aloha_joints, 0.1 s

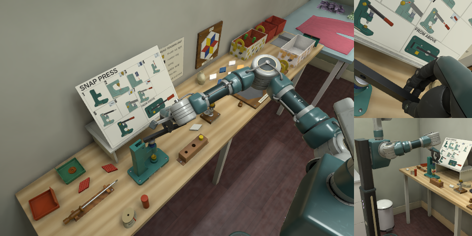R joints 103 27 -105 96 63 -86 96, 610 -64 1038, -2 -5 -100, 90 -43 1, 8, tips 16 34 124, 25 57 125, 6 57 125, -10 43 56, -22 42 51. Torso joints 722. Base. Camera 229 399 1771, 39 -54 -75, -80 -60 1
[1.797, 0.468, -1.838, 1.675, 1.100, -1.498, 1.679, 0.08, 0.016, 0.034, 0.124, 0.025, 0.057, 0.125, 0.006, 0.057, 0.125, -0.010, 0.043, 0.056, -0.022, 0.042, 0.051, 0.722, 0.000, 0.000, 0.000]

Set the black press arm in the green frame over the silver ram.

[1.789, 0.452, -1.832, 1.672, 1.093, -1.500, 1.700, 0.00, 0.018, 0.053, 0.117, 0.022, 0.047, 0.122, 0.006, 0.048, 0.121, -0.011, 0.043, 0.056, -0.021, 0.042, 0.051, 0.723, 0.000, 0.000, 0.000]
